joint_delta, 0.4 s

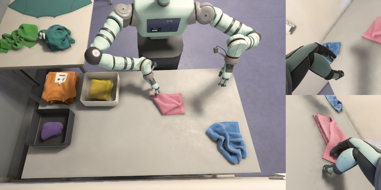R joints 95 51 -105 130 43 -70 115, 421 -54 783, 3 2 -100, 86 50 4, 35, tips 13 15 104, 18 63 105, 4 63 105. L joints 43 70 -4 127 110 -120 82, 464 288 972, -9 1 -100, -99 13 9, 39, tips 12 -14 104, 18 -66 105, 3 -65 105. Torso joints 175. Base. Camera 926 -114 1797, -42 -2 -91, 2 100 -3

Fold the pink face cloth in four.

R490488490480478511504499t500499500i500500500m500500500 L499497499499497500498501t500500500i500500500m500500500 T501 B500500500
